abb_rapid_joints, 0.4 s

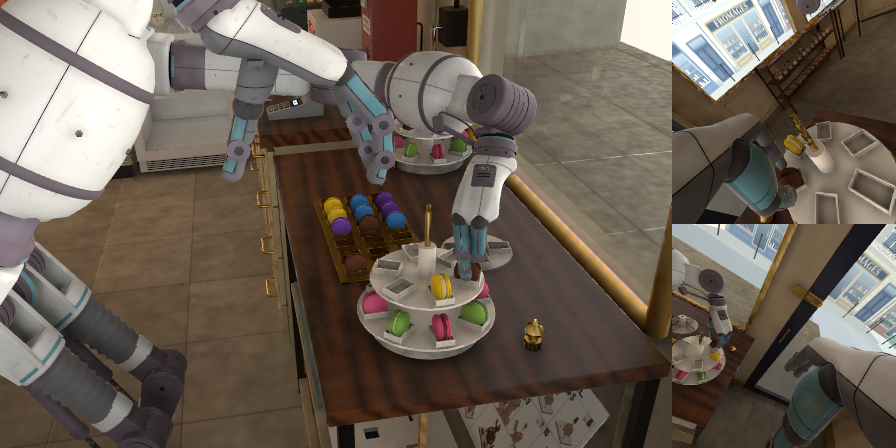R joints 56 79 23 114 86 -107 20, 504 -547 1302, -1 0 -100, 100 1 -1, 119, tips 21 -14 152, 30 130 154, 6 130 155. L joints 111 3 -79 64 108 -72 -52, 744 -265 1001, 0 0 -100, 32 95 0, 15, tips 21 -33 154, 23 -84 155, 9 -53 86. Torso joints 427. Base. Camera 532 -1166 1563, 0 88 -47, 100 -2 -4
T_ROB_R: MoveAbsJ [56.2,79.4,23.0,114.0,86.4,-107.1,20.2], vmax, fine, tool0;
T_ROB_R: g_MoveTo 119.0;
T_ROB_R: Set_thumb [21.3,-13.6,151.9];
T_ROB_R: Set_index [29.9,129.6,153.6];
T_ROB_R: Set_middle [5.8,130.3,154.5];
T_ROB_L: MoveAbsJ [111.5,2.9,-79.0,64.1,107.7,-72.5,-51.6], vmax, fine, tool0;
T_ROB_L: g_MoveTo 14.9;
T_ROB_L: Set_thumb [21.1,-32.8,153.5];
T_ROB_L: Set_index [22.7,-83.6,155.4];
T_ROB_L: Set_middle [9.0,-52.7,86.2];
Set_torso [427.1];
Set_base [0.0,0.0,0.0];

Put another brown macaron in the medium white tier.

T_ROB_R: MoveAbsJ [56.3,79.6,22.7,114.1,86.5,-106.9,20.5], vmax, fine, tool0;
T_ROB_R: Set_thumb [21.2,-13.5,151.9];
T_ROB_R: Set_index [30.0,129.5,153.6];
T_ROB_R: Set_middle [5.7,130.2,154.5];
T_ROB_L: MoveAbsJ [115.2,7.8,-78.5,70.9,108.4,-71.7,-43.3], vmax, fine, tool0;
T_ROB_L: g_MoveTo 14.5;
T_ROB_L: Set_thumb [21.3,-32.2,153.5];
T_ROB_L: Set_index [22.7,-82.5,155.3];
T_ROB_L: Set_middle [9.0,-53.1,90.7];
Set_torso [428.0];
